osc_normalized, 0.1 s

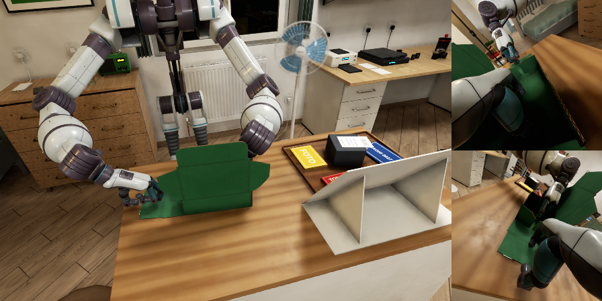R 708 -189 14, 1 8 -100, 15 99 8, 28, tips 24 25 133, 25 92 135, 8 54 93. L 736 68 22, -4 0 -100, 1 100 0, 61, tips 21 -3 153, 21 -113 154, 9 -54 89. Base. Camera 1359 -29 640, -80 16 -57, 23 97 -5

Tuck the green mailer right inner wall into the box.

[0.000, 0.000, 0.000, 0.000, 0.000, 0.000, 0.53, 0.000, 0.000, 0.000, 0.000, 0.000, 0.000, 0.000, 0.000, 0.000, 0.000, 0.000, 0.000, 0.000, 0.000, 0.000, 0.23, 0.000, 0.007, 0.004, 0.000, -0.013, 0.004, 0.000, 0.000, 0.000, 0.000, 0.000, 0.000]
